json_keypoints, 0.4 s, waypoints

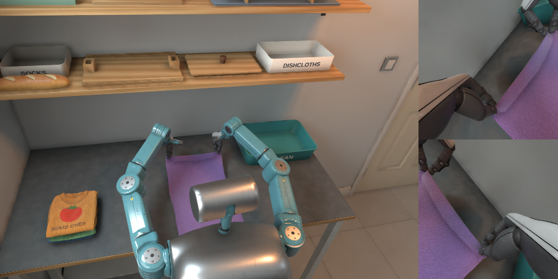R 752 -126 882, -13 -1 -99, 96 25 -13, 0, tips 16 36 125, 21 50 126, 4 50 125. L 748 119 883, -14 -1 -99, -96 23 13, 0, tips 15 -38 125, 21 -50 125, 5 -52 126. Base. Camera -387 235 1950, 74 -20 -64, -21 -98 7
{"right": {"points": [767.9, -125.7, 1001.3, 742.3, -128.9, 883.7, 761.5, -123.9, 881.1], "thumb": [15.5, 36.4, 124.8], "index": [21.0, 50.4, 125.7], "middle": [4.3, 50.3, 124.9]}, "left": {"points": [765.2, 119.9, 1001.5, 738.9, 121.5, 884.1, 758.1, 116.8, 881.4], "thumb": [14.9, -38.3, 124.7], "index": [21.0, -50.1, 125.3], "middle": [5.4, -52.3, 125.5]}, "base": [0.0, 0.0, 0.000]}

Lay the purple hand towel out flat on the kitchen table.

{"right": {"points": [783.3, -126.6, 973.1, 760.4, -129.4, 854.9, 779.6, -124.2, 852.7], "thumb": [19.7, 73.3, 105.6], "index": [18.5, 26.4, 113.3], "middle": [5.0, 39.1, 118.5]}, "left": {"points": [779.1, 120.1, 973.1, 755.7, 121.8, 855.0, 775.1, 117.3, 852.8], "thumb": [19.3, -74.4, 106.1], "index": [18.7, -27.1, 112.8], "middle": [5.0, -39.8, 118.7]}, "base": [-0.3, 0.0, 0.000]}
